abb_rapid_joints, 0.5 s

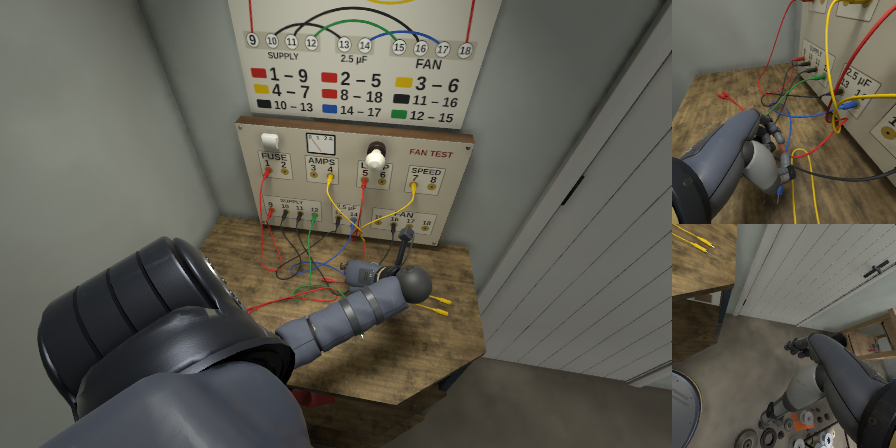R joints -9 4 -6 139 0 -101 1, 361 -193 160, -14 -6 -99, 98 10 -14, 96, tips 15 -12 123, 21 106 124, 4 106 125, -13 107 122, -28 104 102. L joints 7 12 -15 96 -36 -110 145, 456 369 77, 44 37 -82, 64 -77 0, 6, tips 18 -32 106, 18 -63 108, 6 -44 74, -10 -40 67, -21 -39 59. Torso joints 815. Base. Head 49 46. Camera 103 61 728, 46 53 -72, 76 -65 0
T_ROB_R: MoveAbsJ [-9.3,3.9,-6.1,139.0,0.0,-100.6,0.6], vmax, fine, tool0;
T_ROB_R: g_MoveTo 96.0;
T_ROB_R: Set_thumb [15.0,-12.1,123.1];
T_ROB_R: Set_index [21.1,105.7,124.2];
T_ROB_R: Set_middle [4.0,106.3,125.3];
T_ROB_R: Set_ring [-12.5,106.7,121.6];
T_ROB_R: Set_little [-28.1,104.4,102.2];
T_ROB_L: MoveAbsJ [7.2,12.5,-15.3,95.6,-35.9,-110.2,144.7], vmax, fine, tool0;
T_ROB_L: g_MoveTo 6.5;
T_ROB_L: Set_thumb [17.9,-31.8,106.3];
T_ROB_L: Set_index [17.9,-62.7,107.8];
T_ROB_L: Set_middle [6.3,-43.7,74.3];
T_ROB_L: Set_ring [-10.0,-39.9,66.5];
T_ROB_L: Set_little [-21.0,-39.0,59.5];
Set_torso [815.4];
Set_base [0.0,0.0,0.0];
Set_head [49.3,45.8];

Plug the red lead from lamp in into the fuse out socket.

T_ROB_R: MoveAbsJ [-9.3,3.8,-6.2,139.0,0.0,-100.6,0.6], vmax, fine, tool0;
T_ROB_R: Set_thumb [14.9,-12.0,123.1];
T_ROB_R: Set_ring [-12.6,106.7,121.6];
T_ROB_L: MoveAbsJ [9.8,12.3,-14.2,88.2,-34.6,-105.1,146.3], vmax, fine, tool0;
T_ROB_L: g_MoveTo 6.4;
T_ROB_L: Set_thumb [17.7,-31.2,106.8];
T_ROB_L: Set_index [17.3,-62.8,108.0];
T_ROB_L: Set_middle [6.1,-43.1,73.7];
T_ROB_L: Set_ring [-10.1,-40.1,66.6];
T_ROB_L: Set_little [-20.7,-38.9,59.5];
Set_head [49.1,45.7];
